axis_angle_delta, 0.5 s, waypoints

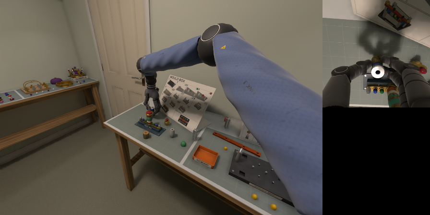R 944 95 907, -1 0 -100, -55 -84 1, 21, tips 0 -23 176, 15 22 178, -15 21 178. Base. Head 2 28. Camera 149 2 1365, 88 3 -47, 3 -100 0

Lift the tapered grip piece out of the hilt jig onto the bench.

position: 0.0 -0.1 -2.4; rotation: 0.51 -0.85 -0.13 0.2; gripper: 0.7; thumb: 0.0 1.0 -0.3; index: 0.0 -0.8 -0.3; middle: 0.0 -0.8 -0.2
base: 0.0 0.0 0.0
